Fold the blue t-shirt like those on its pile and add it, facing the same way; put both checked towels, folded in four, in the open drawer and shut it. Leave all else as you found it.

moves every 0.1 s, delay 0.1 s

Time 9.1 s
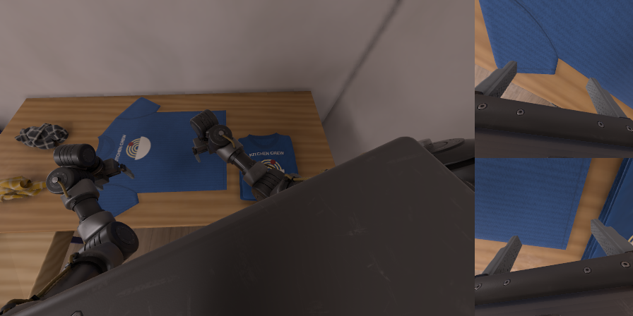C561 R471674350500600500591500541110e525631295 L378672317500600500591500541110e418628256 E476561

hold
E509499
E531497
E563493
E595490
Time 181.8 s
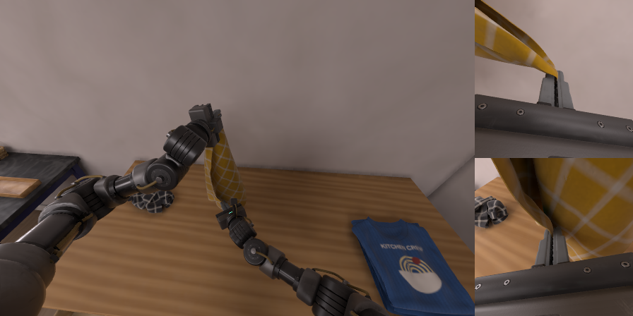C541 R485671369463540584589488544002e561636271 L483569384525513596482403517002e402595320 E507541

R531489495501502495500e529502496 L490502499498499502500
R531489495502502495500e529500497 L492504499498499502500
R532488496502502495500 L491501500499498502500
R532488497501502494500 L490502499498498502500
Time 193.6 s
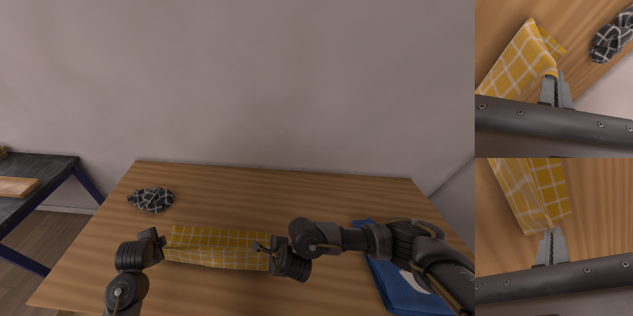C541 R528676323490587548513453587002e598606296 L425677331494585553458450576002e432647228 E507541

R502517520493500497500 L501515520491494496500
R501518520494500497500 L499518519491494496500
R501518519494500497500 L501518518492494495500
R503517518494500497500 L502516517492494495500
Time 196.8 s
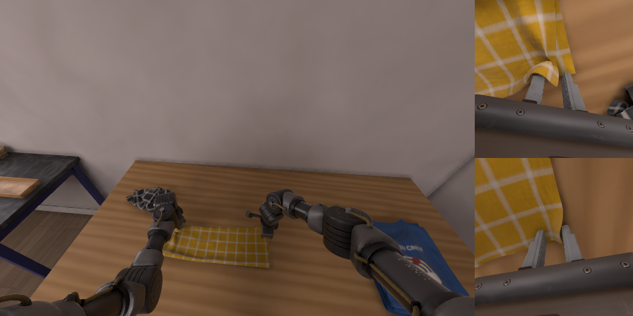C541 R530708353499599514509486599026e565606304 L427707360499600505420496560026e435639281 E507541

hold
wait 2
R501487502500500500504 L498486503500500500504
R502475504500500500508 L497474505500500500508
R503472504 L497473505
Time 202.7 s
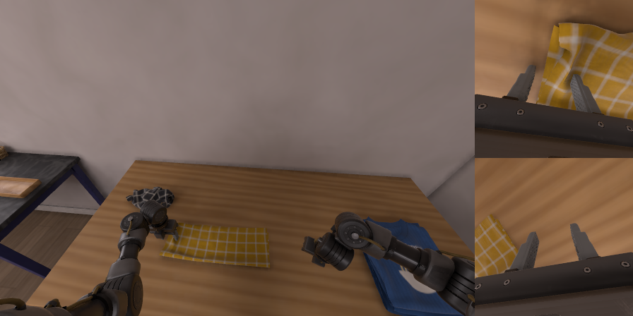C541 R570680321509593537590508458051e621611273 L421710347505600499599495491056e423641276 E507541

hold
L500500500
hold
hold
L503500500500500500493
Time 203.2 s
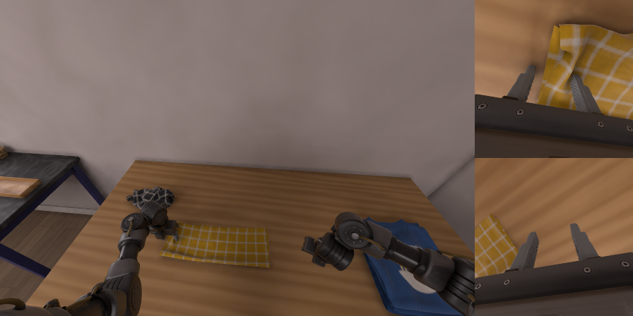C541 R570681321509593537590508458051e621611273 L421710347505600499599495491056e423641276 E507541

L506500499500500500485
L508500499
L507500499500500500489
L506500500
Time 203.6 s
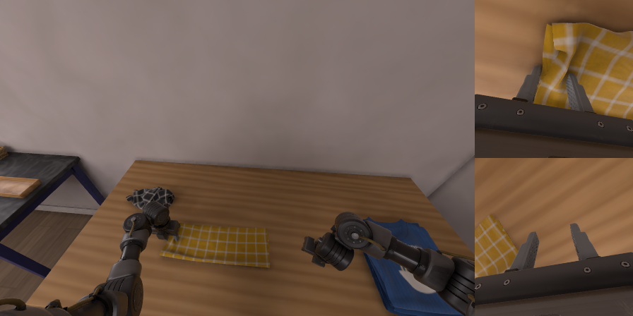C541 R570681321509593537590508458051e621611273 L424710346505600499599495491033e424641275 E507541

L506500500500500500492
L505500500
L504500499500500500490
L504500499
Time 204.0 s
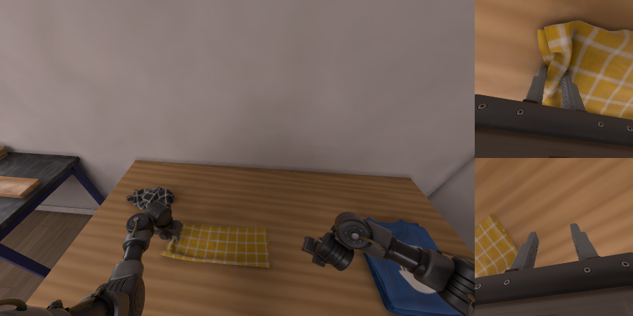C541 R570681321509593537590508458051e621611273 L426710346505600499599495491015e425641275 E507541

L504500499500500500494
hold
L502501500
L501501500
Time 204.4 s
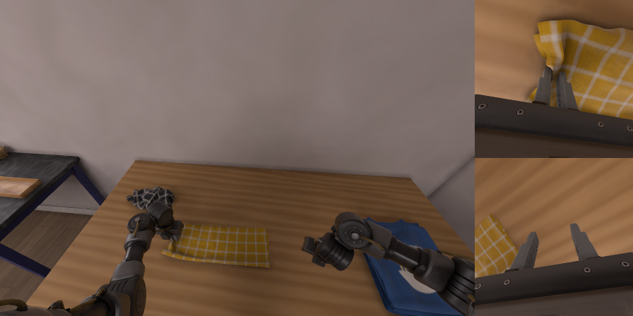C541 R570681322509593537590508458051e621611274 L427710346505600499599495491010e426641275 E507541

L501501500500500500495
L501501500500500500495
hold
hold
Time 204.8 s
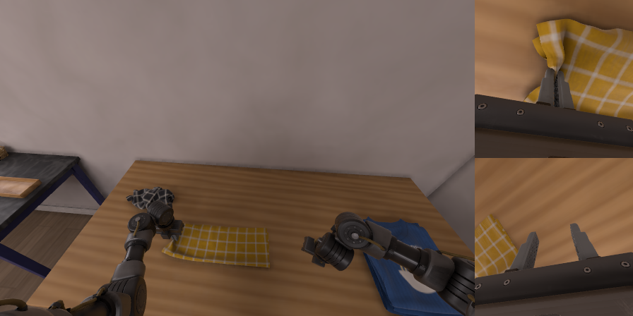C541 R570680322509593537590508458051e621611274 L427709347505600500599495491003e426641275 E507541

hold
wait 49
L501495499501500501500
L503488499502500502500
L506483499502500503500
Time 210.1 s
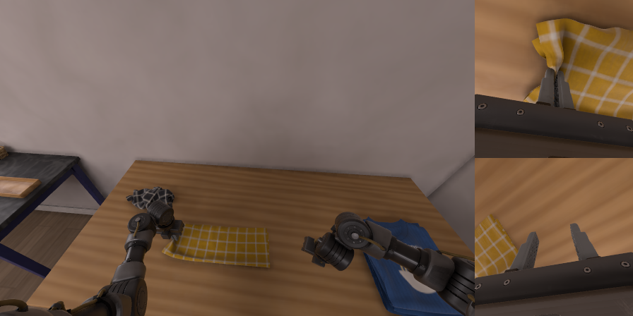C541 R570680321509593537590508458051e621611273 L428706346503600502600497491003e428642273 E507541

L508482499502500503500
L509481499503500503500
L509481499503500502500
L511480500504500501500
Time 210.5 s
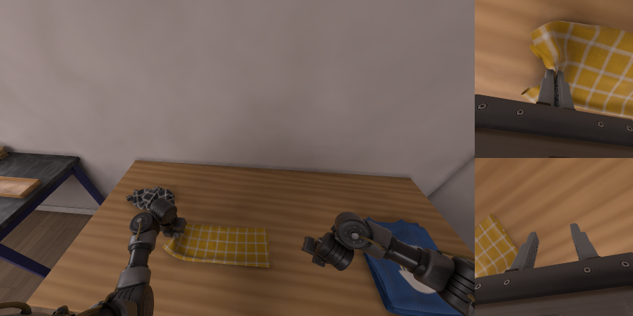C541 R570680321509593537590508458051e621611274 L432698346499600505600501491003e433643270 E507541

L514479500505500501500
L516477498506500501500
L519476498506500500500
L521476498506499500500
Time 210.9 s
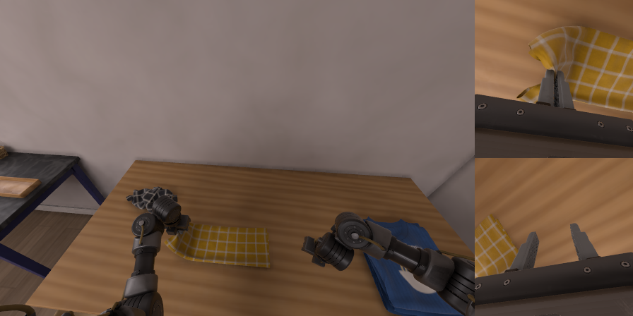C541 R570680321509593537590508458051e621611274 L440687345499599515600503491003e441644266 E507541

L522477498506499500500
L522478498506500500500e515500492
L523479498506500500500e514500493
L524481497506500499500e514499493
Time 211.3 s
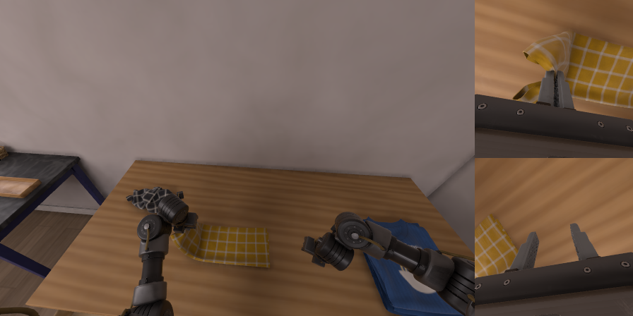C541 R570681321509593537590508458051e621611273 L450677344499597525600503492003e447645262 E507541

L526482497505500497500e515499493
L527482498504500497500e510500493
L528482498504501497500e503501493
L528484498504501497500e499501494
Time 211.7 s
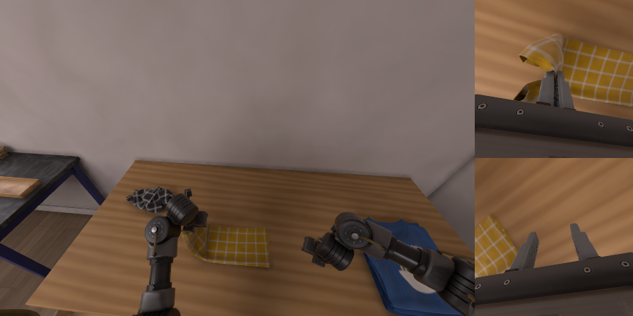C541 R570681321509593537590508458051e621611273 L462669343503595531600499491003e451645259 E507541

L528487497505500497500e499501496
L529490498505500497500e499501498
L530493498504500497500
L529500498501500498500
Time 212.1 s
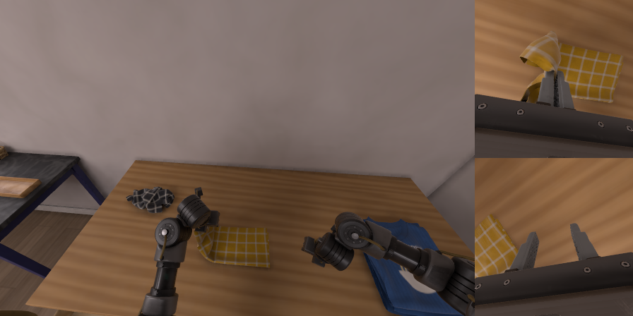C541 R570681321509593537590508458051e621611274 L473666342506593537600497492003e450645258 E507541

L529506498497501498500
L529512498496501498500
L530516498496501499500
L529519498496501499500
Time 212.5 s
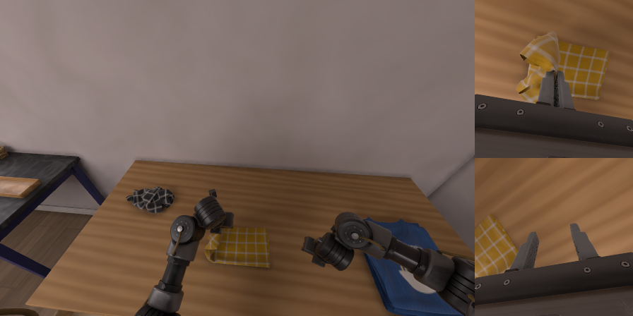C541 R570681321509593537590508458051e621611273 L488671341508595531599494491003e450644262 E507541

L528521498496501499500
L527521498496500499500
L525521498496500498500
L523520499497501499500
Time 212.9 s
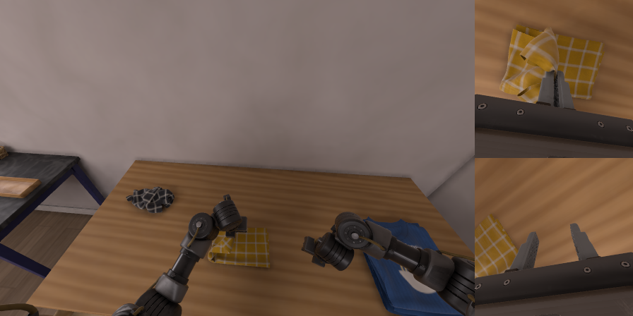C541 R570681321509593537590508458051e621611273 L498680341510596526599492491003e449643268 E507541

L522520498497501500500
L521521499497500500500
L520522499497500500500
L519521499497501500500
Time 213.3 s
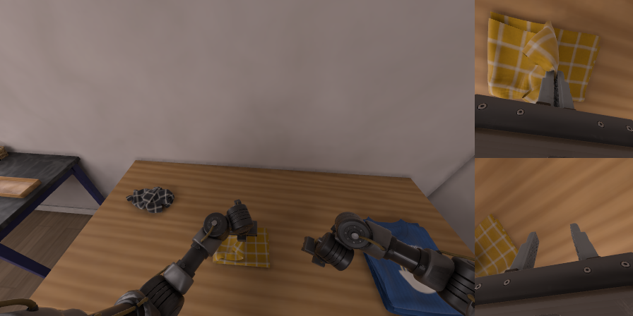C541 R570681321509593537590508458051e621611273 L508689340509597522599493491003e450640275 E507541

L518520498497501499500
L516519498498500500500
L515517498498500500500
L513514499498500500500
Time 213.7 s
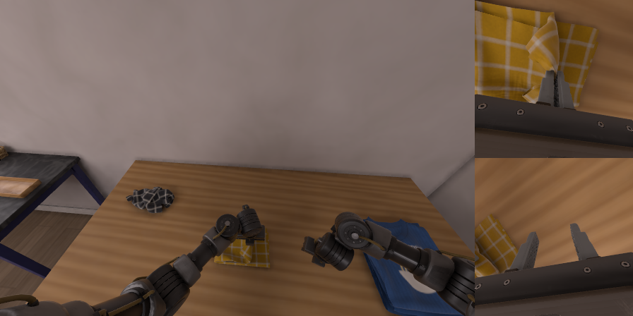C541 R570681321509593537590508458051e621611274 L516699339509598517599493491003e453637280 E507541

L512513499
L511511499499500500500
L511510499
L510509498
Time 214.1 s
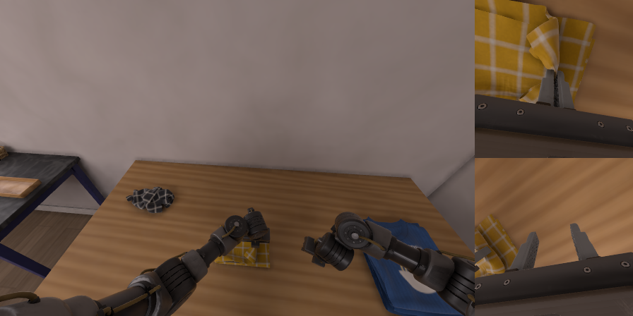C541 R570681321509593537590508458051e621611273 L520703339509598516599493491003e457635283 E507541

L507507499499501500500
L504504500
hold
hold
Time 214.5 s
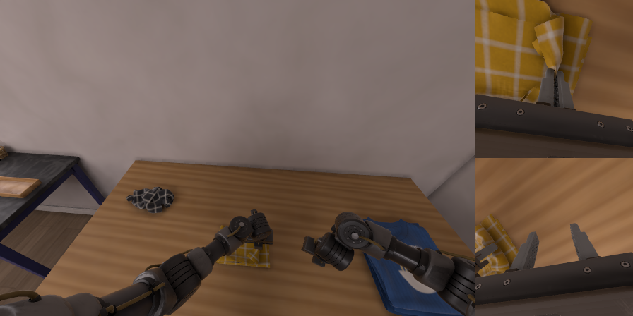C541 R570681321509593537590508458051e621611273 L522705339509599515599493490003e459634284 E507541

hold
L502500499500500499510
L504500499501500499523
L506500499
L506499499e502497505
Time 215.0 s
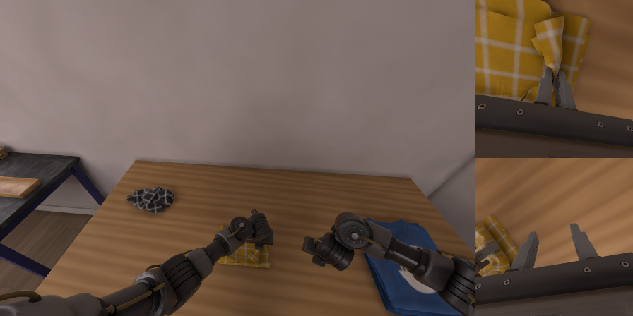C541 R570681321509593537590508458051e621611273 L524705339509598516599492490027e460634284 E507541

L504499500e500495509
Le497493512
Le497493513
L501500500500500499513e498493512
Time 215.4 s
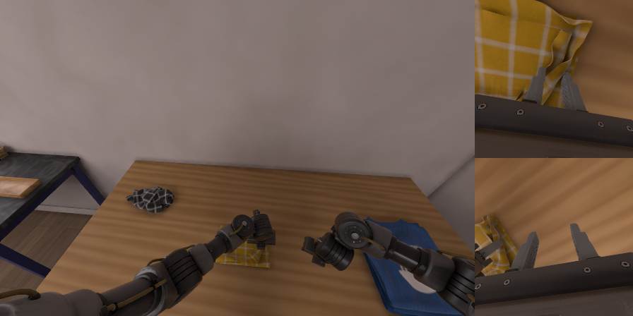C541 R570680321509593537590508458051e621611273 L525705339509598516599492490026e460631289 E507541

L504500499e501495507
L507499499e505496503
L512500498501500499500e508496502
L515500498e510494503
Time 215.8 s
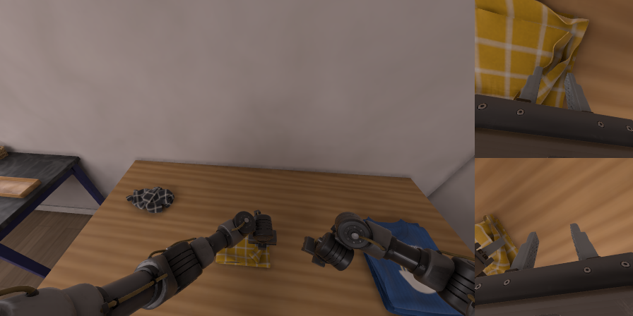C541 R570681321509593537590508458051e621611273 L527705338510598516599491490039e461629291 E507541

L518499499501500499500e513493503
L518499499501500498500e514493502
L516500498e512493502
L513498498501500498500e508495502
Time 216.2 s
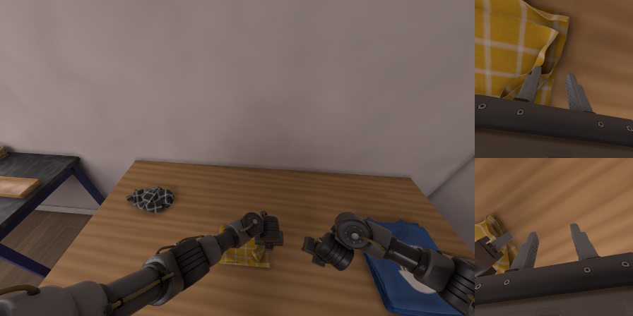C541 R570681321509593537590508458051e621611273 L535705338512598518599489490039e467626292 E507541

L508490499502500498500
L505482498503500498500
L503479497503499498500
L501478498502500498504
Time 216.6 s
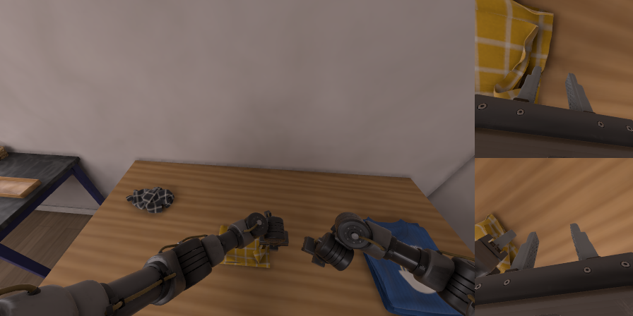C541 R570681321509593537590508458051e621611273 L538700337515597521599487490039e465628291 E507541

L494483499501500500500
L486488500500500502508
L476492501499500502500
L466493502499500502504
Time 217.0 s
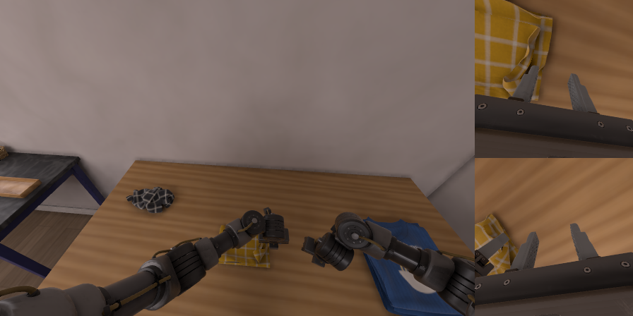C541 R570681321509593537590508458051e621611273 L534693337515596522599487490047e460631289 E507541

L459493502499500503500
L454494502499500503504e479512488
L451496503499500503500
L451497504499499503504
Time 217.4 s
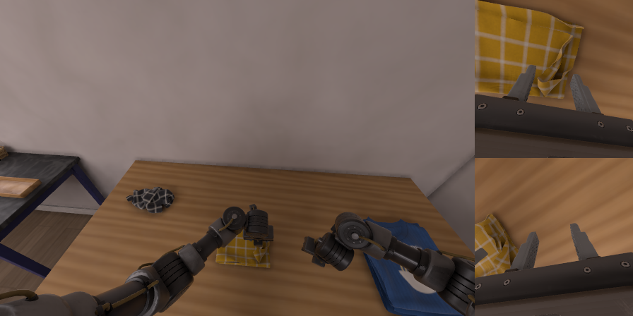C541 R570681321509593537590508458051e621611273 L513690338511597521599491490055e451637283 E507541

L454498504499499503500
L456499503498500503500
L460500503497500502500
L463502503497500502503
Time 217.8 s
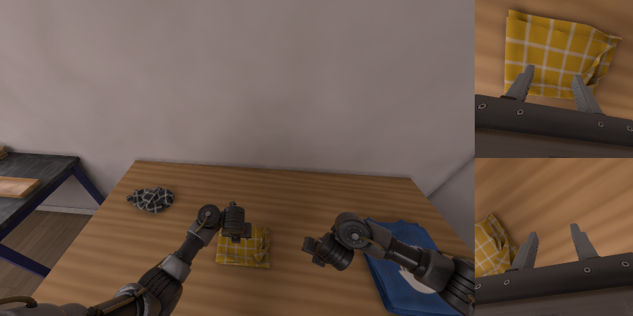C541 R570681321509593537590508458051e621611273 L496689339508598519599494491059e448640275 E507541

L463504503497500503500e502504489
L463505504496500503500e501504490
L464506504496500503500
L465506504496500503503
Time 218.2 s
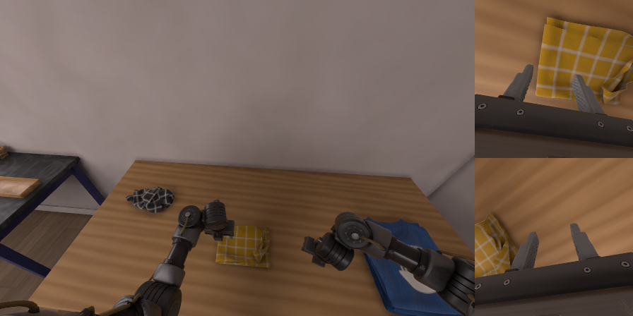C541 R570681321509593537590508458051e621611273 L479691341504599514600497491062e448642272 E507541

L464508504496500503500
L468508505497500502500
L481504503
L494501501
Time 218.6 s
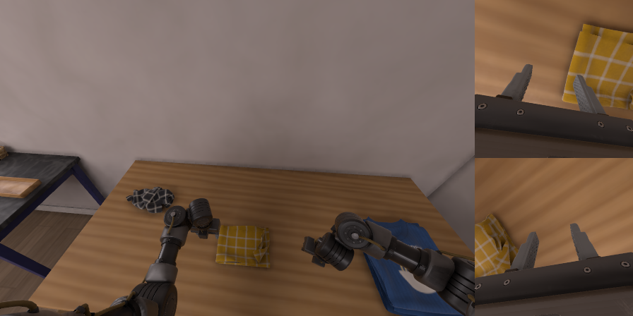C541 R570681321509593537590508458051e621611273 L465694343501600509600500491065e445642273 E507541

hold
hold
L516510500497500498496
L529520499495500496492
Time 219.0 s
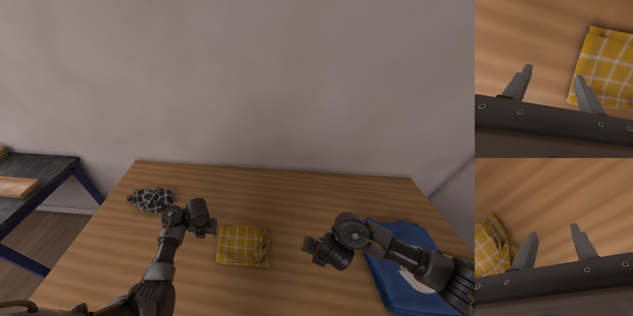C541 R570681322509593537590508458051e621611274 L465695343501600508600499491065e444641275 E507541

L527522498494500495500
L521519498494500495500
L513515499496500497500
L506513499
